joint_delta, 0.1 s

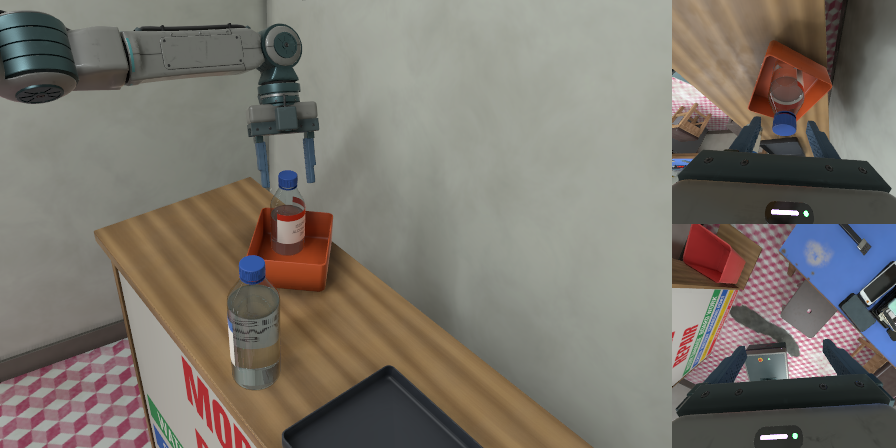R joints 48 0 68 0 -115 0, 725 -239 219, 0 0 -100, 0 -100 0, 110. L joints 32 58 33 75 -94 74, 493 768 151, 24 -43 -87, 87 50 -1, 65. Torso joints 916. Camera 741 -41 667, -16 80 -58, 97 23 5

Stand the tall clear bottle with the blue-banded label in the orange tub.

L500500500500500500501
